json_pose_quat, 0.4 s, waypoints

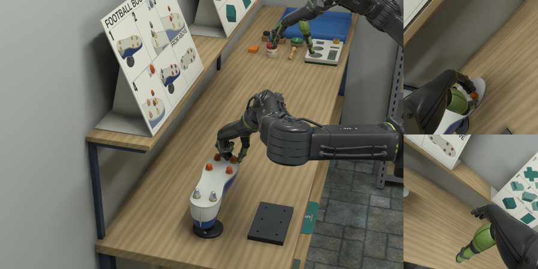R 469 -213 361, 0 0 -100, 100 0 0, 96, tips 15 -12 123, 21 106 124, 4 106 125, -13 107 122, -28 104 102. L 531 110 143, -1 0 -100, -99 14 1, 18, tips 16 -31 124, 24 -63 125, 7 -64 125, -10 -42 62, -22 -39 58. Base. Camera 21 1531 1074, 34 -80 -49, -92 -39 0
{"right": {"position": [0.469, -0.213, 0.361], "rotation": [0.001, -0.707, -0.707, 0.000], "gripper": 0.096, "thumb": [0.015, -0.012, 0.123], "index": [0.021, 0.106, 0.124], "middle": [0.004, 0.106, 0.125], "ring": [-0.013, 0.107, 0.122], "little": [-0.028, 0.104, 0.102]}, "left": {"position": [0.531, 0.110, 0.143], "rotation": [0.001, 0.658, -0.753, -0.003], "gripper": 0.018, "thumb": [0.016, -0.031, 0.124], "index": [0.024, -0.063, 0.125], "middle": [0.007, -0.064, 0.125], "ring": [-0.010, -0.042, 0.062], "little": [-0.022, -0.039, 0.058]}, "base": [0.000, 0.000, 0.000]}

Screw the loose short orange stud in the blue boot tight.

{"right": {"position": [0.469, -0.214, 0.361]}, "left": {"position": [0.533, 0.109, 0.144], "rotation": [-0.001, 0.911, -0.412, 0.001], "gripper": 0.019, "thumb": [0.016, -0.030, 0.124], "middle": [0.007, -0.063, 0.125], "ring": [-0.010, -0.042, 0.064], "little": [-0.022, -0.039, 0.059]}}
